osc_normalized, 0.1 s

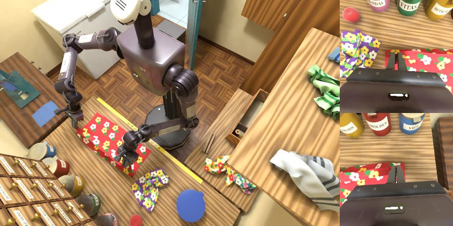R 556 -255 966, 58 2 -81, 3 -100 0, 3. L 520 161 964, 58 3 -82, 4 -100 0, 7. Base. Camera 424 449 1879, -30 -29 -91, -63 78 -4

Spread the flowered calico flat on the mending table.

[-0.066, -0.002, -0.012, 0.002, -0.010, -0.001, 0.93, -0.066, -0.001, -0.013, -0.004, -0.014, 0.000, 0.89, 0.000, 0.000, 0.000]
